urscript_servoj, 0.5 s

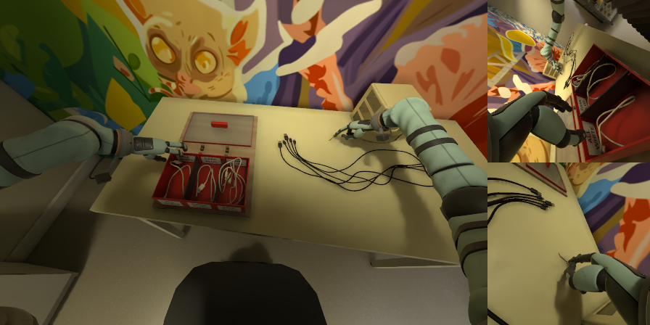R joints 54 53 -23 56 98 -79 -16, 631 -404 23, -10 -8 -99, 81 58 -13, 0, tips 27 65 79, 25 95 101, 5 34 54. L joints 37 86 -32 124 106 -44 -29, 469 235 128, 33 -5 -94, -24 96 -13, 47, tips 17 -20 105, 18 -73 106, 3 -86 105. Torso joints 171. Base. Head 2 44. Camera 188 2 532, 55 2 -84, 3 -100 -1
servoj([0.9344, 0.9229, -0.4040, 0.9797, 1.7160, -1.3847, -0.2793]) # right
rq_move(255) # right
set_thumb([0.027, 0.065, 0.079]) # right
set_index([0.025, 0.095, 0.101]) # right
set_middle([0.005, 0.034, 0.054]) # right
servoj([0.6484, 1.5020, -0.5523, 2.1638, 1.8458, -0.7597, -0.5115]) # left
rq_move(107) # left
set_thumb([0.017, -0.020, 0.105]) # left
set_index([0.018, -0.073, 0.106]) # left
set_middle([0.003, -0.086, 0.105]) # left
set_torso([0.171])
set_base([0.000, 0.000, 0.0000])
set_head([0.0281, 0.7682])

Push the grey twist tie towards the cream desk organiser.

servoj([0.8350, 1.0105, -0.4822, 1.3194, 1.4218, -1.2924, 0.4871]) # right
set_thumb([0.028, 0.066, 0.079]) # right
set_index([0.024, 0.092, 0.102]) # right
set_middle([0.004, 0.034, 0.054]) # right
servoj([0.6485, 1.5009, -0.5529, 2.1626, 1.8460, -0.7601, -0.5123]) # left
rq_move(108) # left
set_thumb([0.017, -0.020, 0.104]) # left
set_index([0.018, -0.072, 0.106]) # left
set_base([0.000, 0.000, -0.0002])
set_head([0.0256, 0.7659])
